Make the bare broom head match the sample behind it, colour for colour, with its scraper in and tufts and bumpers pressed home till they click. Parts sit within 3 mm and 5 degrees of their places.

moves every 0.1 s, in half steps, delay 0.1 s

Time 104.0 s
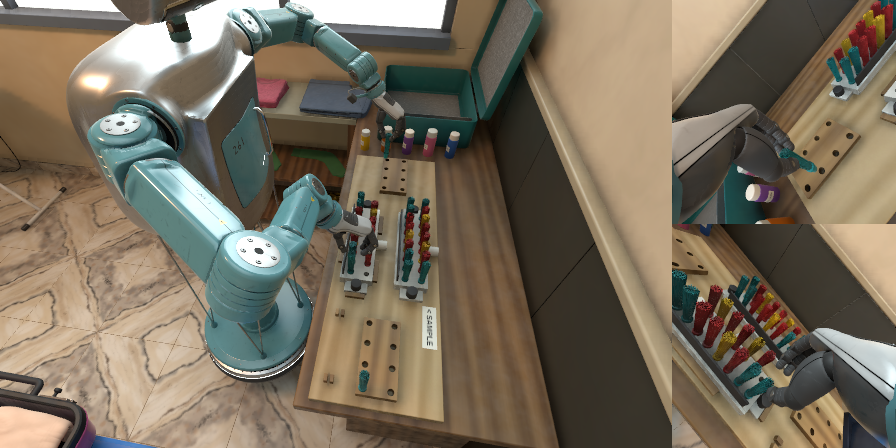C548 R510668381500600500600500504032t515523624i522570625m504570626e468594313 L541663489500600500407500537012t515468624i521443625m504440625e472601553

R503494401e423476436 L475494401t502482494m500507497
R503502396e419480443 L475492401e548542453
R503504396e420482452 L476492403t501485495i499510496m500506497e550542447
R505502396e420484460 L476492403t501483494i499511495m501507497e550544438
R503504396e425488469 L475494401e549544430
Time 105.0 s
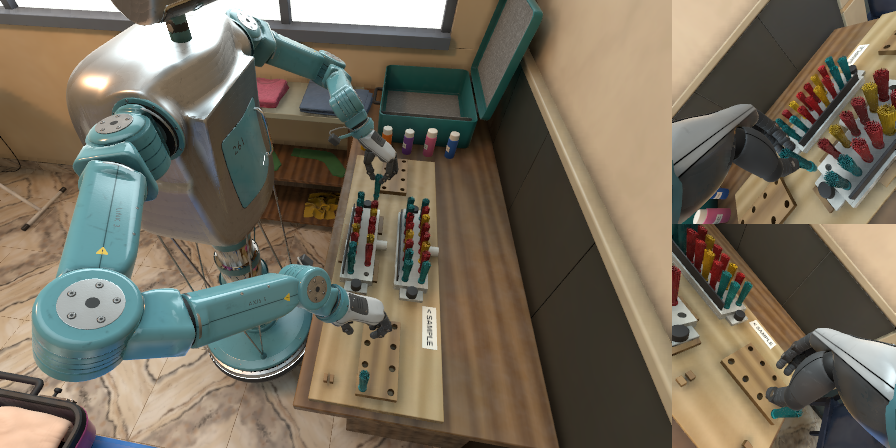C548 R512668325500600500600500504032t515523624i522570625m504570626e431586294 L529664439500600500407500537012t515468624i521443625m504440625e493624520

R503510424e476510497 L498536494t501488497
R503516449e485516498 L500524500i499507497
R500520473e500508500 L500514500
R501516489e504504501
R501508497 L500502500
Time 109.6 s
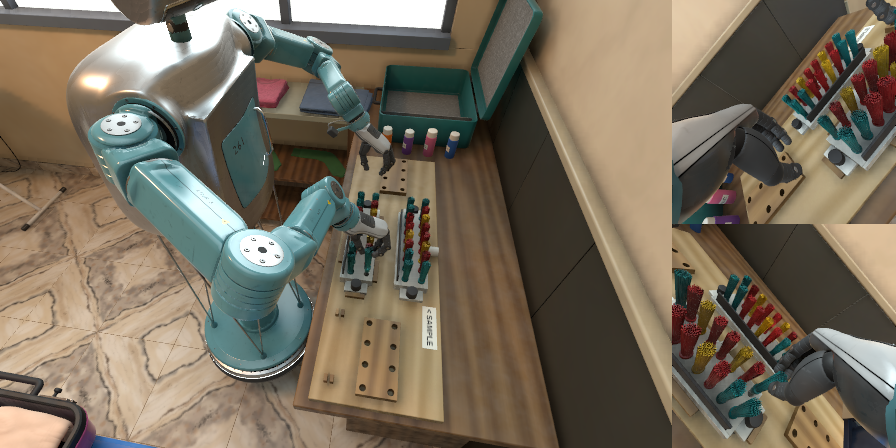C548 R519670384500600500600500504013t516531624i521559625m504559625e471597317 L528667458500600500407500537031t515477624i521430625m504430625e483618537

hold
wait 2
R499504498
R498508494
R499510496
R499512498
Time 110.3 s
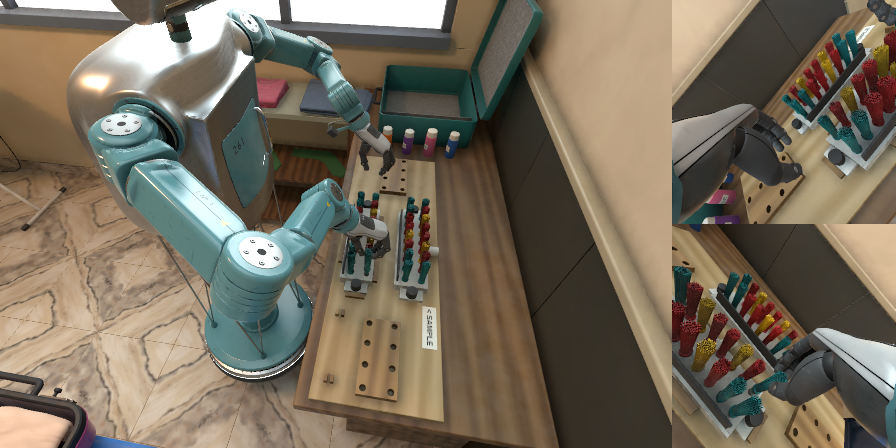C548 R519671383500600500600500504013t516531624i521559625m504559625e471598317 L528667458500600500407500537031t515477624i521430625m504430625e483618537

R500516500
R500518500
R499512503
hold
R500500500
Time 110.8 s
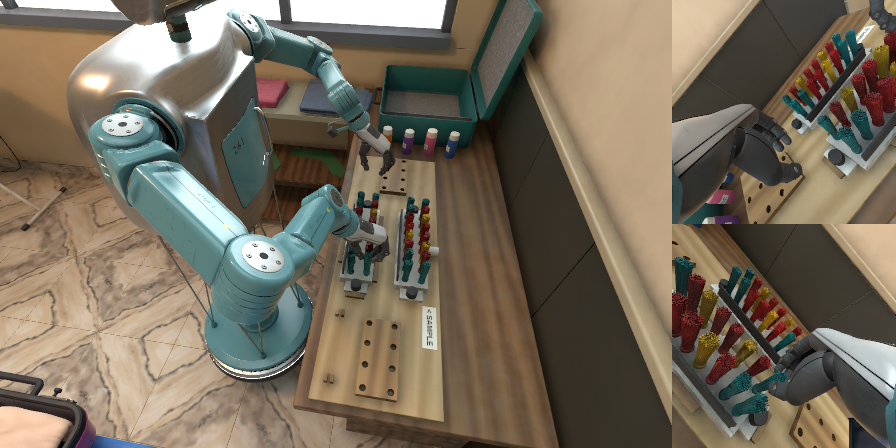C548 R519675383500600500600500504013t516531624i521559625m504559625e471600317 L528667458500600500407500537031t515477624i521430625m504430625e483618537

hold
Rt500509498i500495499m500497499 L499500498t500497500i500502500m500503500
R500506500t500503499i500498499m500499499 L500502485500506500500t500495500i500505500m500505500
R502510499t500499500i500501500m500501500 L499502471500514500500t500495500m500505500
Rt500499500m500501500 L501504456500520500500t500496500i500505500m500505500
Rt500498500i500502500m500502500 L500506448500524500500t500496500i500505500m500505500e526506469
R502494499t500498500i500502500m500502500 L499506444500526500500t500496500i500505500m500505500
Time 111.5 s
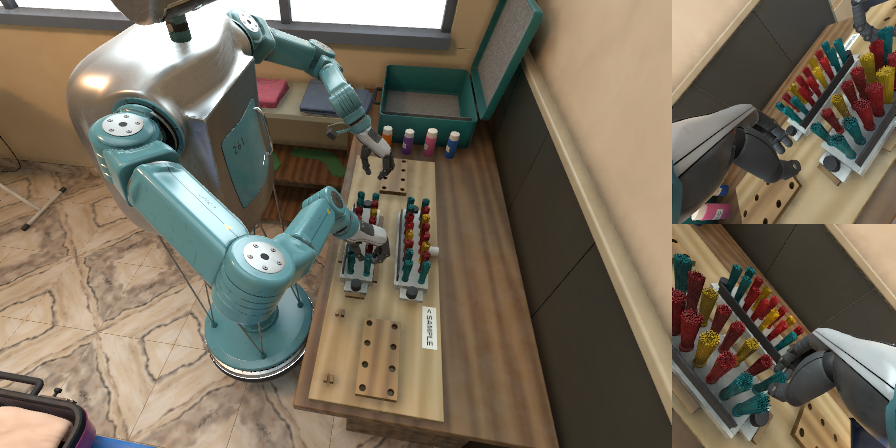C548 R519676383500600500600500504017t515529624i521561625m504560626e471601318 L528668450500600500412500547020t516471624i521436625m504437625e487620532

R502484499t500498500i500502500m500502500 L501504443500526500500t500496500i500505500m500505500
R501464502t500499500i500502500m500504500e503474497 L500508454500522500500t500496500i500505500m500506500
R501450504t500501500i500502500e505466494 L501510468498516501500t499496500i500505500m500506500
R501466502t500501500 L500506485t499496500i500505500m500506500
R500488500 L501502496500502500500t500496500i500505500m500505500
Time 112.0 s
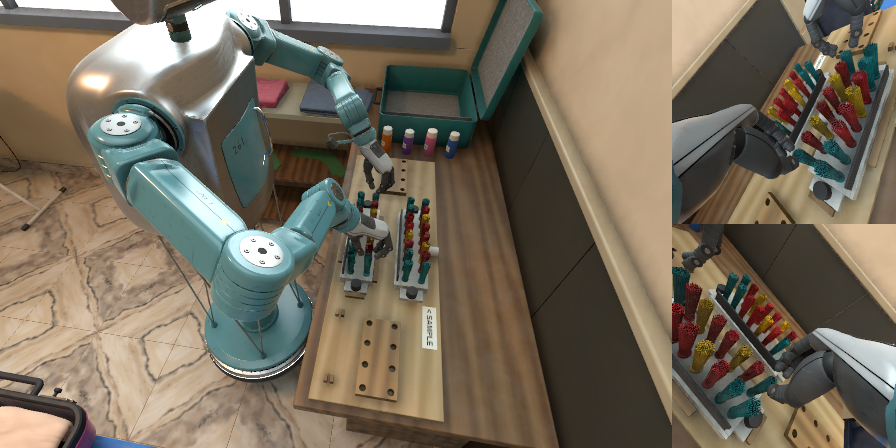C548 R519668383501600500600499504022t515528624i522564625m504565625e471595317 L528670439500600500423500564005t515465624i521444626m504445626e492622525

R500498500i500501500 Lt500496500i500505500
Lt500496500
R500500508500498500500t500503500i500498500m500497500 L498500501t500495500
R506496538500486500500t500505500i500496500m500494500 Lt500498499i499503499m501501499
R510492572500472500500i500495500 Lt501494498i499505498m501502499
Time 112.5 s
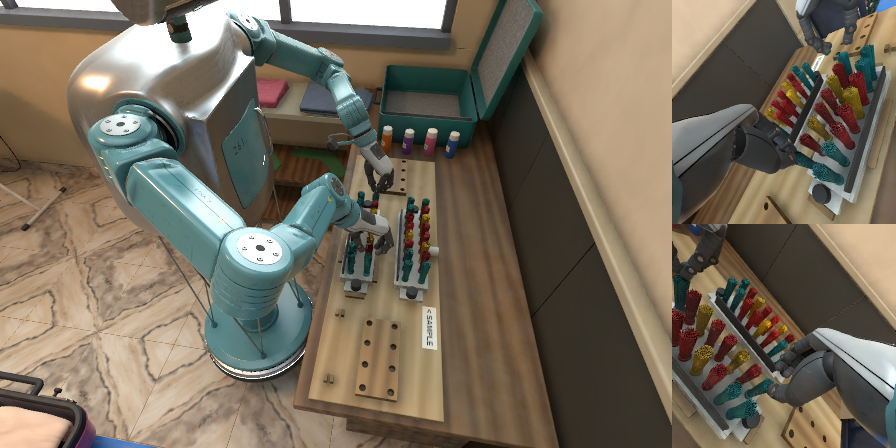C548 R520667385501600500600499506019t515530624i522564625m504564626e473595318 L528670438500600500423500564000t515460625i521448626m504449626e492622525

R513494590500466500500t500504500i500495500m500494500e544490555 Lt501492497i499507497m500503498
R514500592500466500500t500504500i500495500m500494500 Lt501496499i500503499m500501500
R509512568500474500500i500495500m500494500
R504522541500484500500t500504500i500495500m500494499 Lt501497499
R501518516502492499500t499504500i500495500
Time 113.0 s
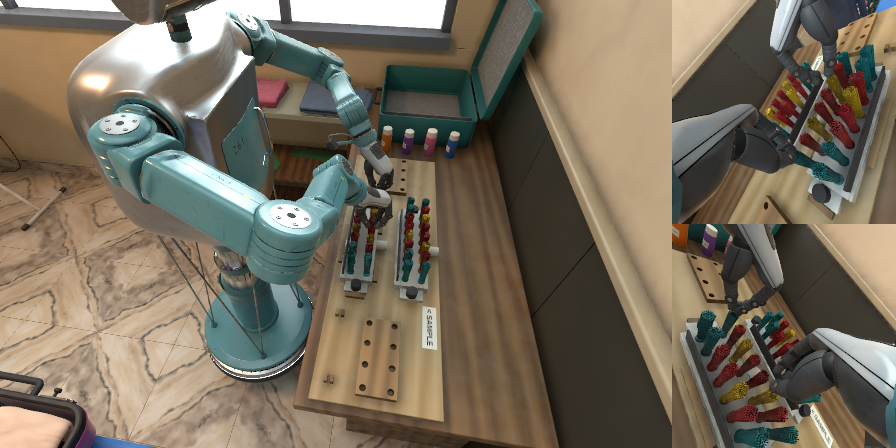C548 R522668406500600499595500532004t516536624i522556626m504554626e482596331 L528670438500600500423500564000t515459624i521449626m504450625e492622525

R499510504t499504500i500495500 L500502500
R502516499t500504500 L500514500
R502526499 L500526500
R500526500t501504499i499496499m501498500 L500528500
R497528499t501507497i499493497m501497499 L499528503t501495498i499504498m500501499
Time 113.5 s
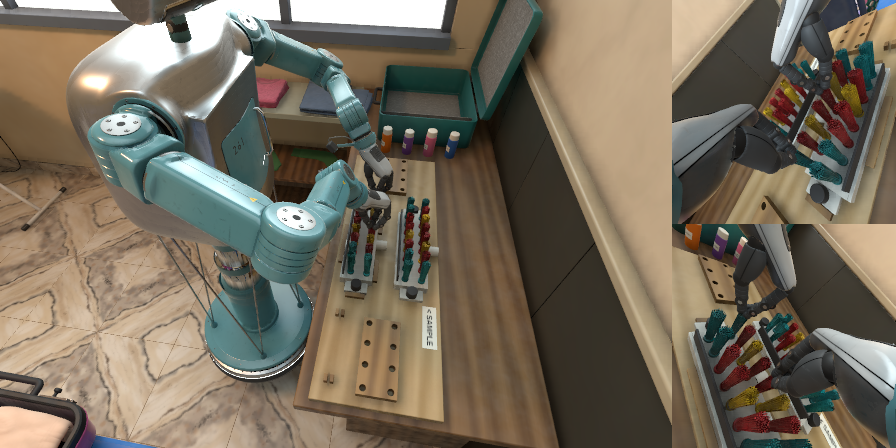C548 R523672407501600500594499535000t514541624i522552626m504551625e482599332 L528672438501600500423501564000t515459624i521450626m504451625e491623525

R499528498t502510497i499492497m500496499 L501528502t501491497i499506497m500502498
Lt502490497i499507497
Rm500497499 Lm500502499
Rt503509497
R503524495 L503524503
R503504495 L503504503
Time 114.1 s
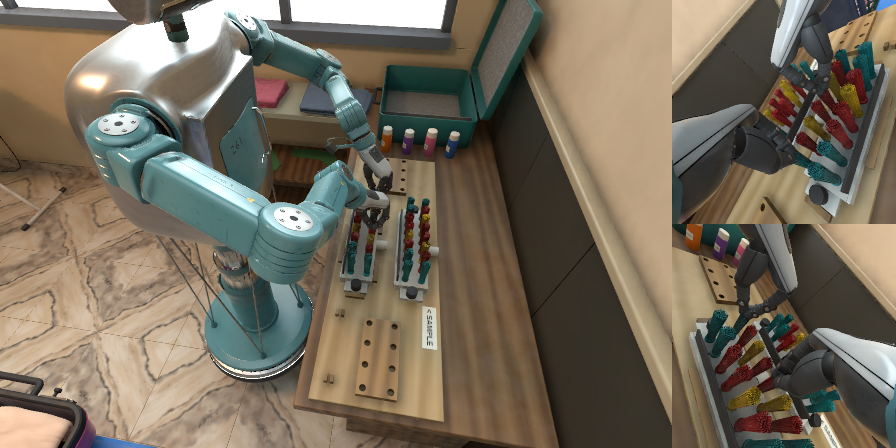C548 R522672407501600500594499535000t513542624i521549625m504550625e482599332 L528672438501600500423501564000t514459624i521450625m504451624e491623525

R501486491e500482492 L501486497
R498482467 L497482470
R490490447500500500500 L490490447t502491497
R489510459 L491510459
R497526484 L497526484
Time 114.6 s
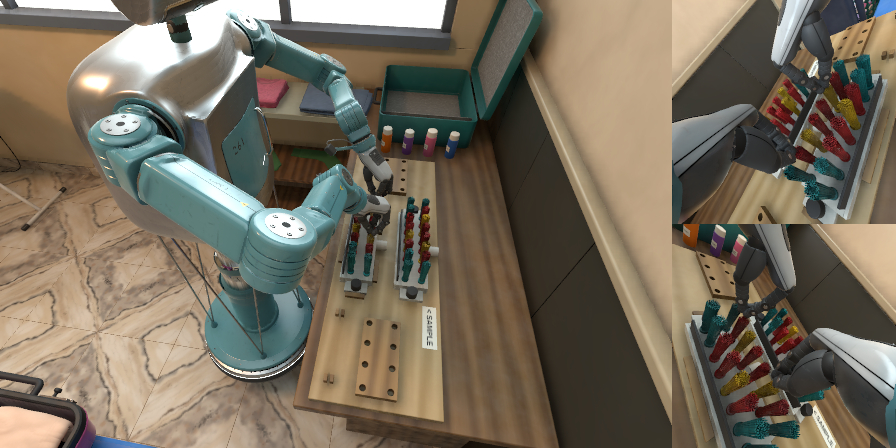C548 R521671399501600500594499535000t514542624i521550625m504549625e478596325 L527671430500600500423500564000t514458624i521450625m504451624e494625518

R500528500 L500528500
R498526501 L499528504500500500500
R499526498
hold
hold
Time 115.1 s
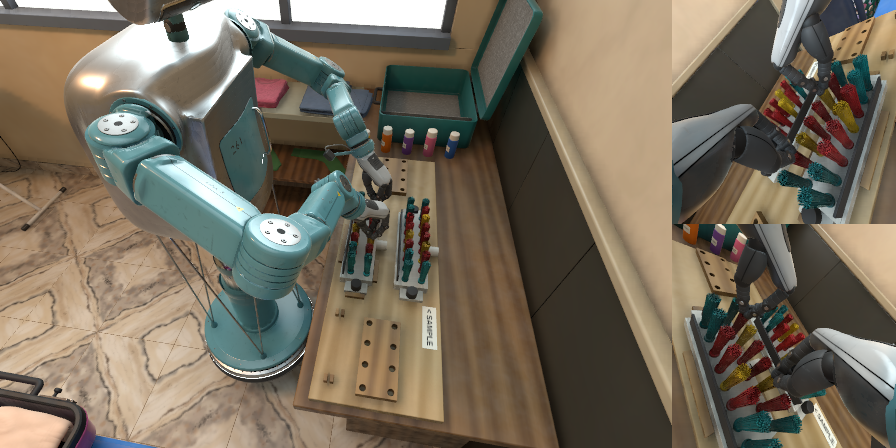C548 R521672399501600500594499535000t513543623i521550625m504549625e478598325 L527672430501600499423501564000t514458624i521450625m504451624e493626518

R499504498 L501504504
R500486492e500482494 L501486497e510488499
R497482470e486474475 L497482470
R490488449 L488490447
R491510459 L489512459
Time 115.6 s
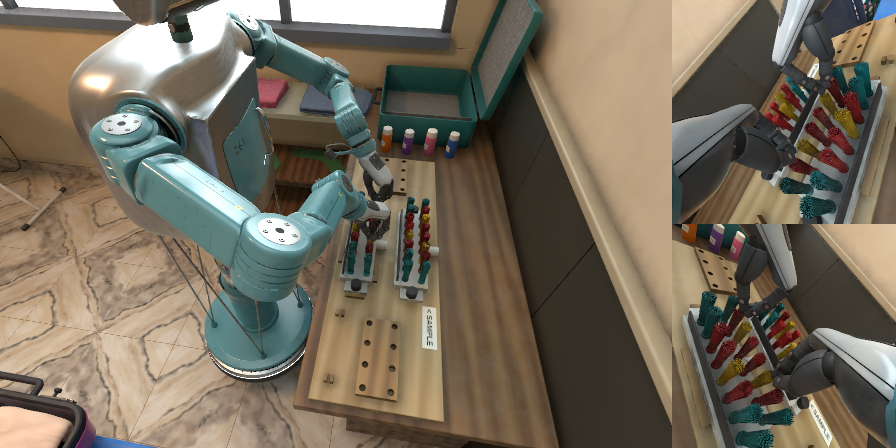C548 R520670393500600500594500534000t514542624i521550625m504549625e475594320 L526670425500600500423500564000t514458624i521450625m504451624e496626513

R497526484 L499526484
R502528499 L502528499
R498526501 L500528506
R499526498
R499526498 L501526504
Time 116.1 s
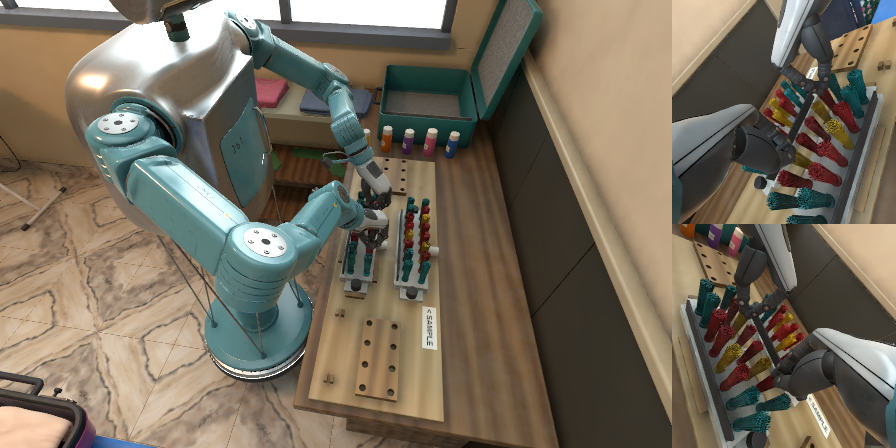C548 R520672391502600500594498535000t513543623i522550625m504549625e473596319 L525672422501600499423501564000t514458623i521450625m504451624e495628511

hold
hold
R499504498 L501504504
R498486494 L499486498
R497482471 L497482471
R490488449e468480464 L490488447
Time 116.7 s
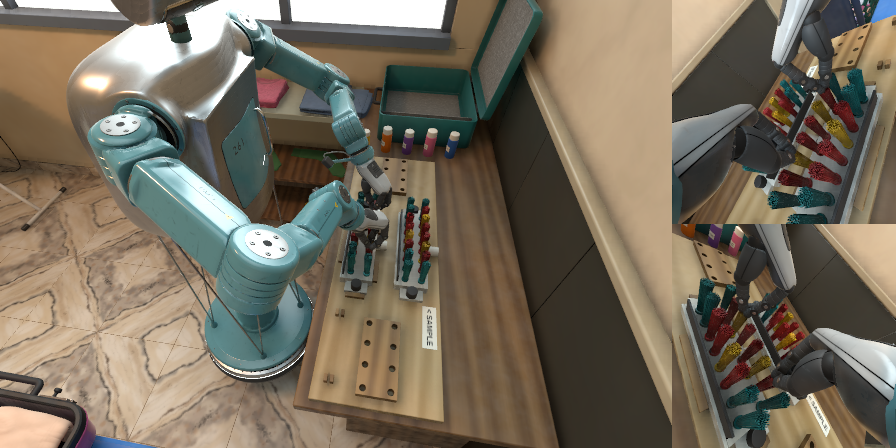C548 R520671390500600500594500535000t514543624i521550625m504549625e471594316 L526671421500600500423500564000t514458624i521450625m504451624e497628508

R491510457 L491510459
R499528484 L499526484
R503528501 L501530502
R498526501 L499528504
R497526499
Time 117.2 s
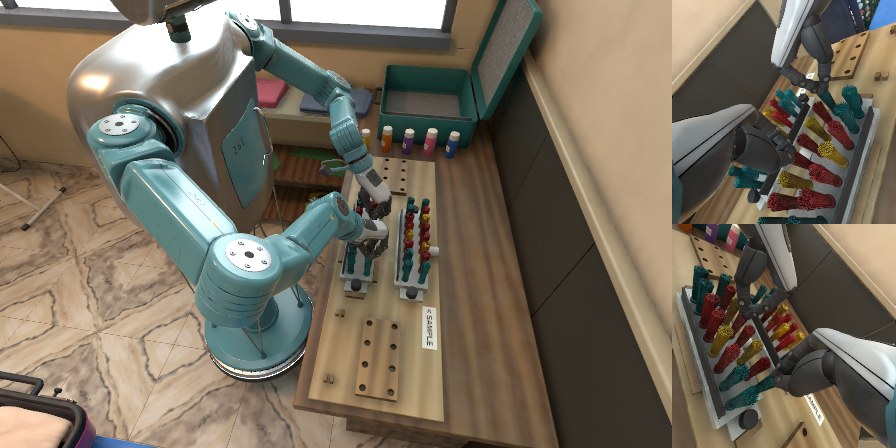C548 R519672383501600500594499535000t513543623i521550625m504549625e468594313 L524672414501600499423501564000t514458624i521450625m504451624e497630503

hold
L501526504
hold
R499522498 L501522504
R499504498 L501504504
R492486500 L493486504e506488505
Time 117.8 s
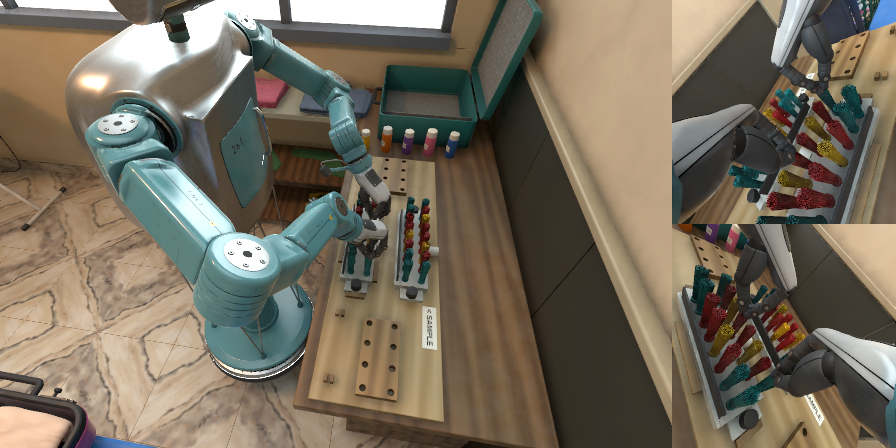C548 R519672383501600500594499535000t513543623i521550625m504549625e468594313 L524672414501600499423501564000t514458623i521450625m504451624e497630503

R461482508 L461482508
R431488513 L429490514
R444512509e489514493 L445512511
R480528504 L482526502
R501528502 L500530500
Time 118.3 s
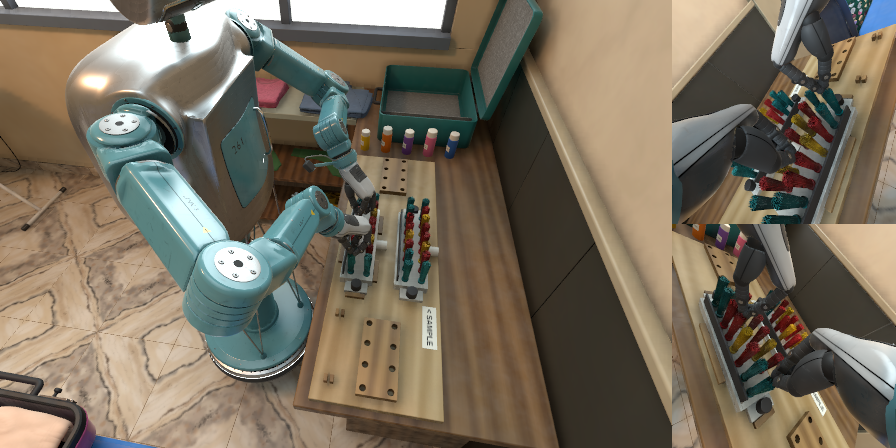C548 R508672385501600500594499534000t514543624i521550625m504549625e465596311 L513672416501600500423501564000t514458624i521450625m504451624e494632505

R499526498 L501528502
R499526496
hold
hold
R499504496 L501504502
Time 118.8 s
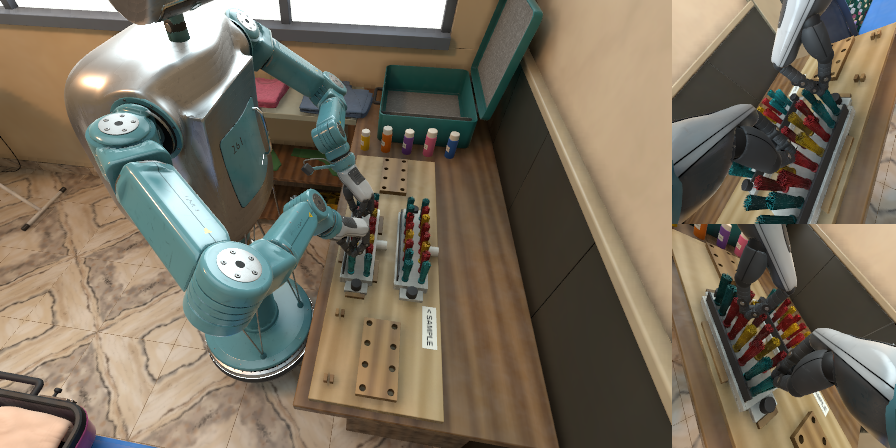C548 R508672385501600500594498535000t513543623i522550625m504549625e465596311 L514672416501600499423501564000t514457623i521450625m504451624e494632505

R501486502 L502486508
R510482531 L508482531
R508490554 L508490554e494476554
R505510542 L505512542
R505526515 L505526515
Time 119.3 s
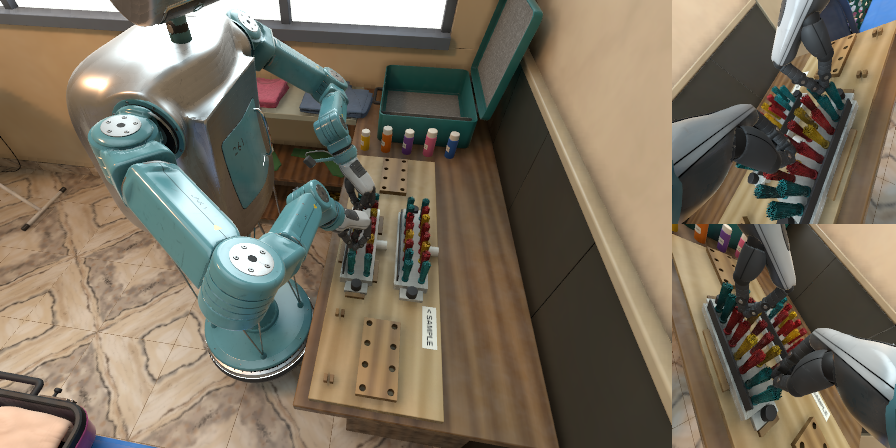C548 R509670392500600500594500535000t514543623i522550625m504549625e471597316 L515670424500600500423500564000t514458624i521450625m504451624e493629513

R502528499 L501528497
R497526497 L499528498
R499526498
L501526502
hold
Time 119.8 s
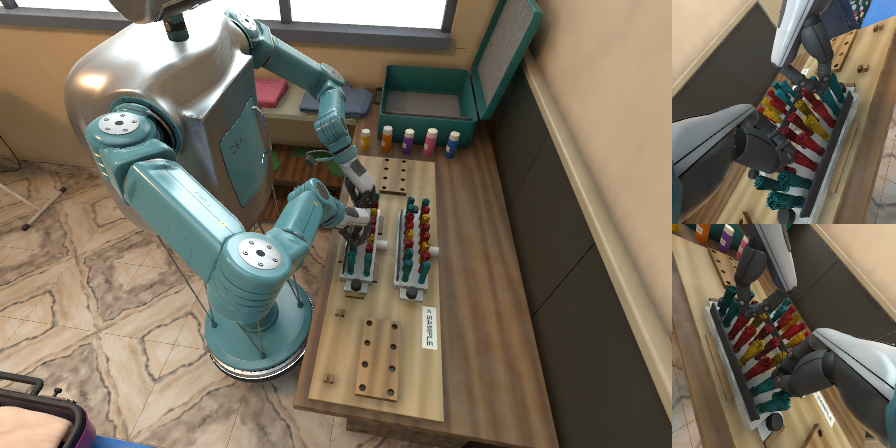C548 R510672393501600500594499535000t513543623i521550625m504549625e471599317 L515672424501600499423501564000t513457623i521450625m504451625e493630513

hold
R499504496e503494501 L501504502
R501486502e507482502 L502486506
R505482530e522492523 L507482529
R506490553e534504542 L508490552
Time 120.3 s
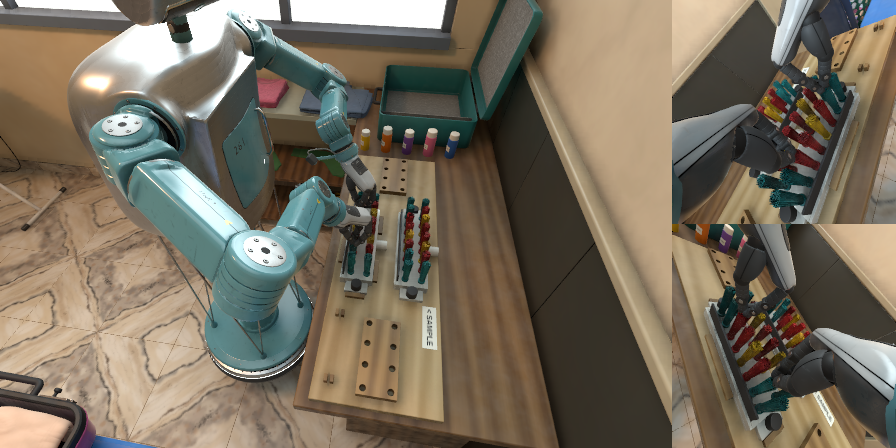C548 R510670395500600500594500534000t514543623i522550625m504549625e473597319 L516670427500600500423500564000t514458624i521450625m504451625e493628516

R505510542 L505512542
R505526515 L503526516
R501528497 L502528499
R498526494 L498528501
R499526496
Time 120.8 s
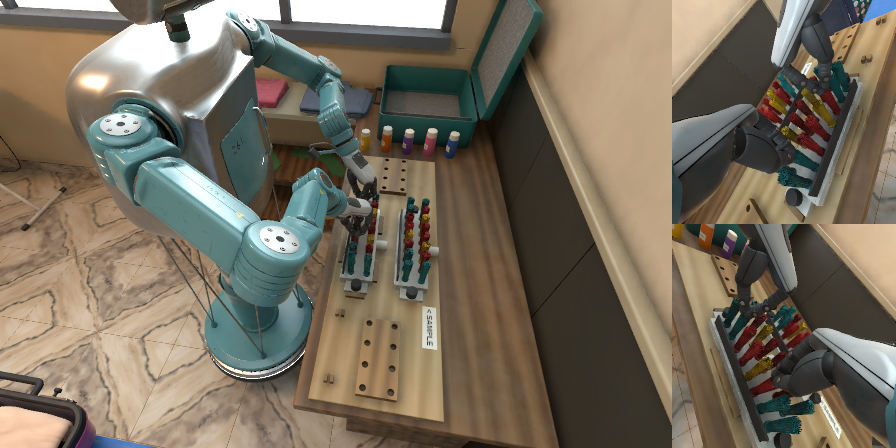C548 R511672401501600501594498535000t514543623i522550625m504549625e476600324 L516672432501600499423501564000t513457623i521450625m504451625e490627521

R501526496 L501526502
hold
hold
R501504496 L501504502
R500486500 L502486506
R506482527e520488523 L507482529
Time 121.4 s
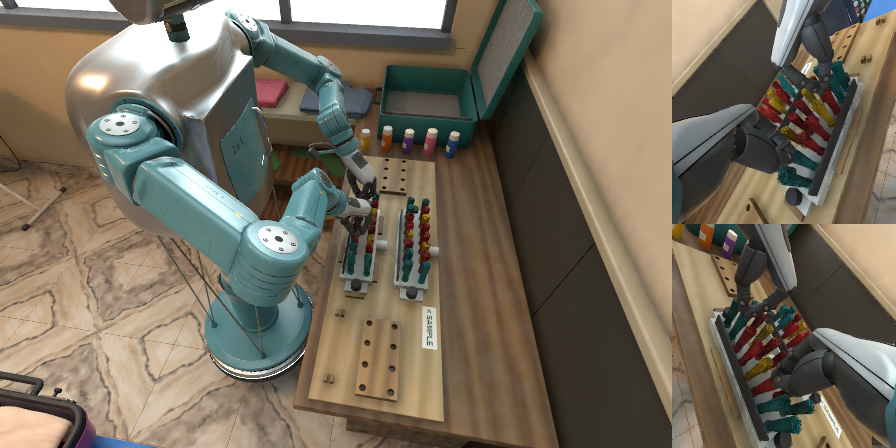C548 R511672401500600500594500534000t514543623i522550625m504549625e476599324 L516672432500600500423500564000t514458623i521450625m504451625e491627521

R508488554e531496547 L506490553
R507510544e521514540 L505512542
R503526516e505520517 L503528516
R499530498e499516504 L502528499
R498526494 L498526501
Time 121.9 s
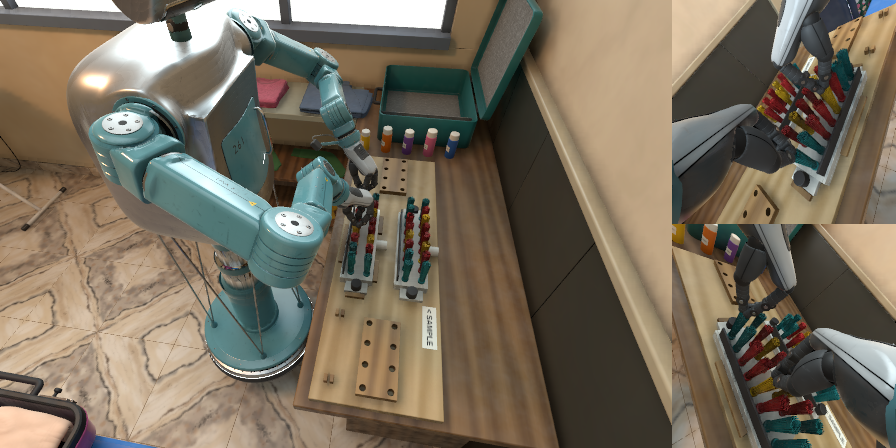C548 R513672409501600500594499535000t514543623i522550625m504549625e481601331 L518672440501600499423501564000t514457623i521450625m504451625e487624529

R499526496 L499526503
hold
hold
R501500496t502505498i499497498m500501499 L501500502t503495499i500504499m500499500
R499474490t502492501i500510501m500511501 L500472506501498502500t502509501i501491501m500489501
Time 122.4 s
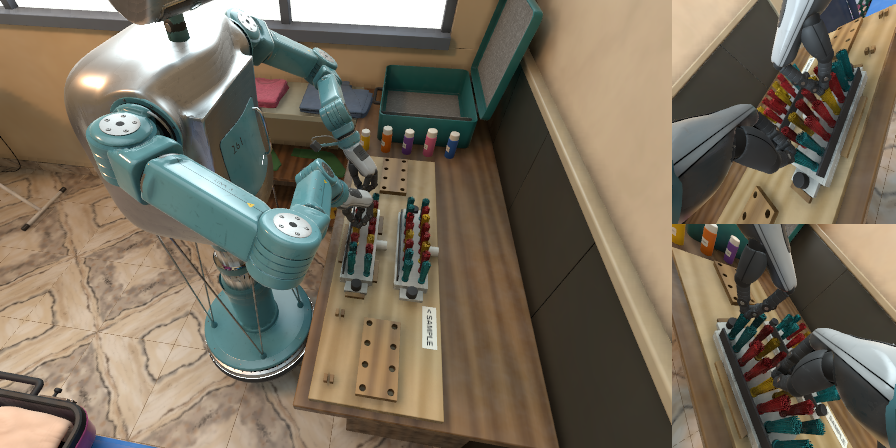C548 R512672409501600501594499535000t514543623i521550625m504549625e481601331 L518672440501600500423501564000t513457623i521450625m504451625e488624529

R492448467500506500500t501476502i502523501m500522502 L496438520500490500500t501523501i501479501m500478501
R477436440500512500500t501472502i501525501m500525501 L489420537500482500500t501528501i501476501m500475501e504460526
R471440421500516500500t500480500i499519499m500519499e456454432 L490430541500480500500t500520500i500479499m500481500
R476450415500516500500m500510499e447456431 L496446533500482500500i499489499
R479460425498514501500i499504499 L497464524503488501500
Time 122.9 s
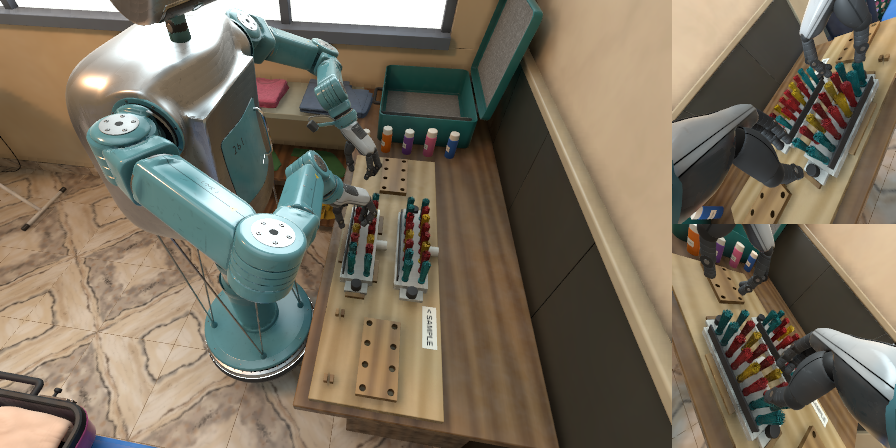C548 R508659395501600500597499526046t515516625i521577626m504577625e471590316 L516656448500600499416501554046t515484625i522424626m504423626e488616535

R481468439499512503500 L497476516503492501500
R487478458500508500500 L499488509
R492486473500504500500
hold
R499498496
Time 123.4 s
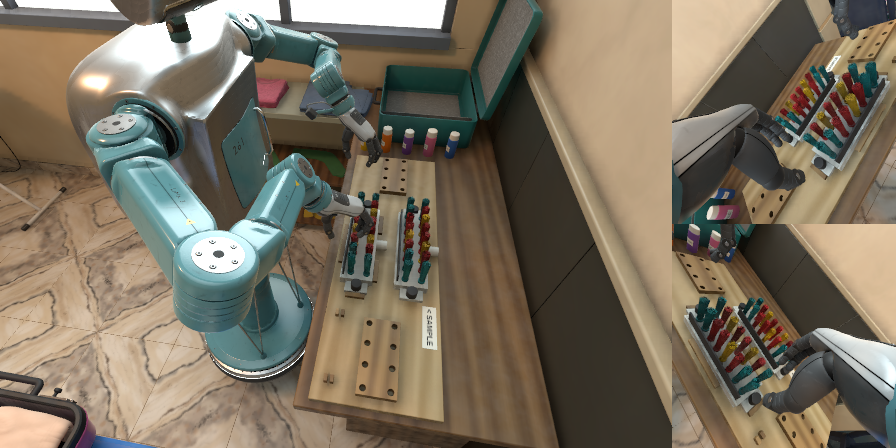C548 R504652383501600500598499518050t515515624i521579625m504579625e463587308 L516652451500600500413500549050t515486624i521421626m504421626e488614535

hold
hold
R500502500
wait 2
R500500500500502500500
hold
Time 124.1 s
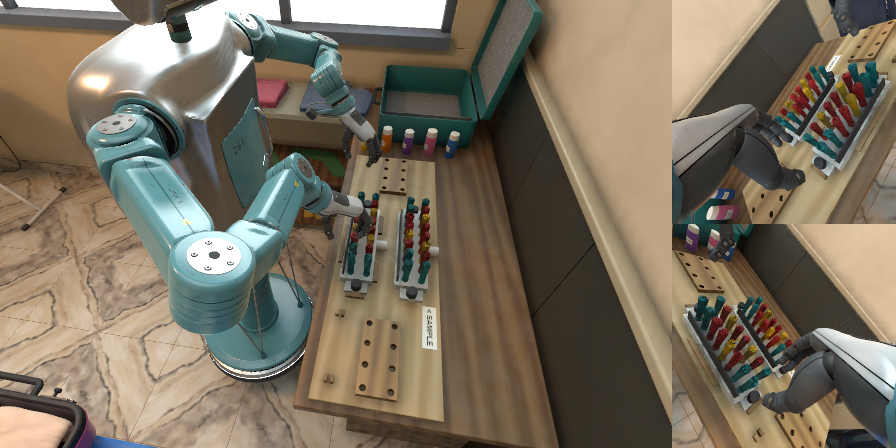C548 R504652382500600500598500518050t515515624i521579625m504579625e463587308 L516652451500600500413500549050t515486624i521421626m504421626e488614535

hold
hold
hold
hold
hold
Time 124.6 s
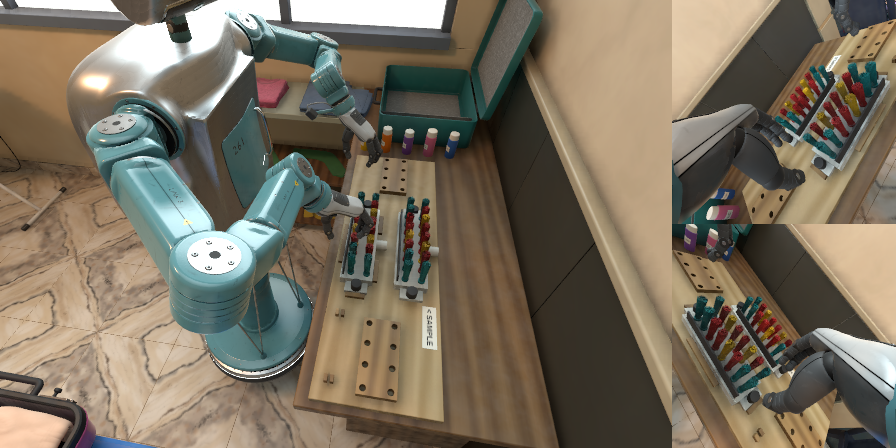C548 R504652382500600500598500517050t515515624i521579625m504579625e463587308 L516652451500600500413500549050t515486624i521421626m504421626e488614535

hold
hold
hold
hold
hold
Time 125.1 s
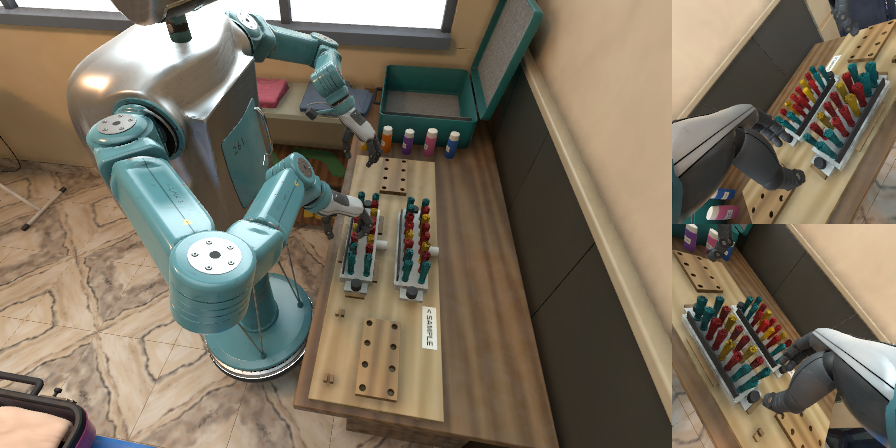C548 R504652382500600500598500517050t515515624i521579625m504579625e463587308 L516652451500600500413500549050t515486624i521421626m504421626e488614535

done
